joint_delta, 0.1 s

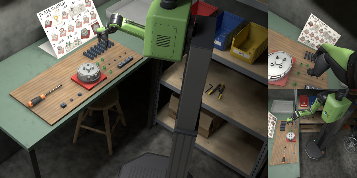R joints -6 26 122 -90 47, 423 -316 1057, -2 0 -100, 78 -62 -2, 20, tips 15 23 124, 15 71 126, 6 44 74, -10 40 66. Torso joints 930. Base. Camera -80 1304 2317, 14 -71 -69, -97 -22 4

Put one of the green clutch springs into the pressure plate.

R492500497512499498t500501500i500497499m500500500r500500500 B500500500
